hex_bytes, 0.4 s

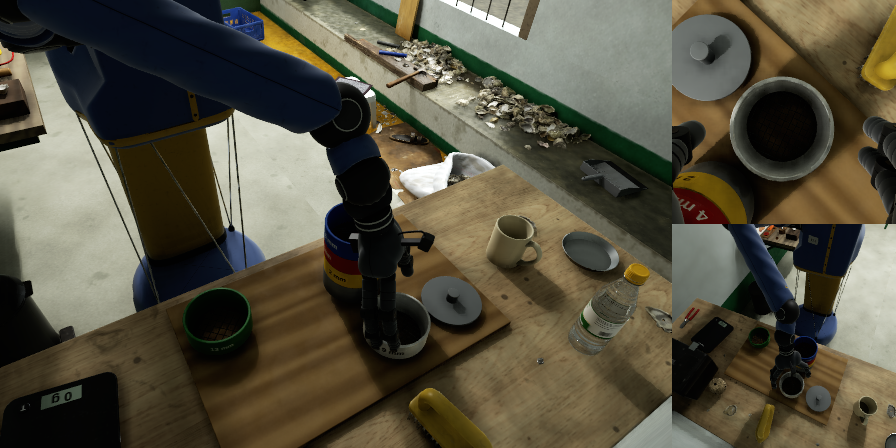R 134 647 481, 30 95 -10, -33 0 -94, 143, tips 0 -83 176, 15 82 178, -15 82 178. Base. Camera 756, 3 69 72, 100 -4 0

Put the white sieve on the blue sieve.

7C58188927FC7EB8000FF800800800800800800800800800800800800
